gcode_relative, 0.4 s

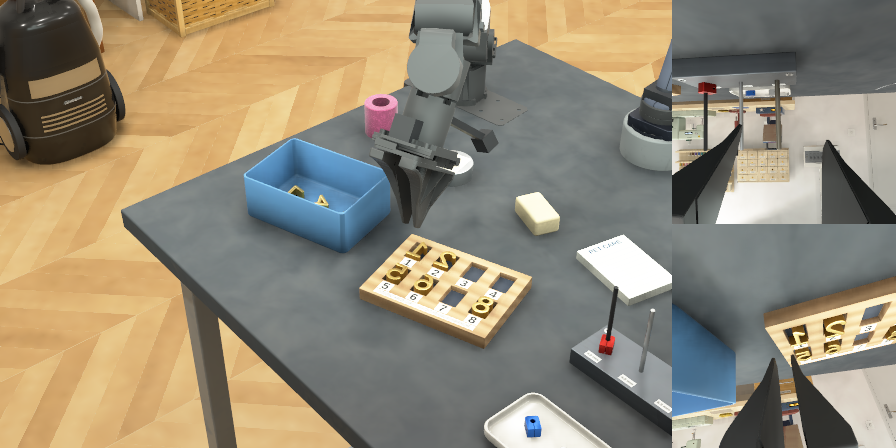R 398 -94 54, 57 12 -81, -15 99 4, 14. L 348 296 94, 87 -13 -48, 26 94 21, 75. Camera 1136 585 797, -54 -59 -60, -72 69 -4

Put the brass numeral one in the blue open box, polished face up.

T1 G91 G1 X-3.1 Y1.5 Z-11.7 A-2.3 B-1.9 C3.8 S13.9
